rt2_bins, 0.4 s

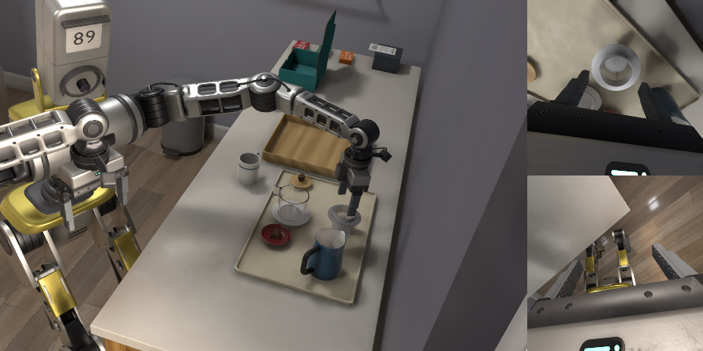R 317 -127 272, 0 0 -100, 0 -100 0, 110. L 532 476 112, 0 0 -100, 79 -61 0, 78. Base. Camera 1074 -564 1005, -50 63 -59, 73 68 10

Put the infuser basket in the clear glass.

0 128 128 128 128 128 128 0 130 128 127 128 128 128 74 128 128 128
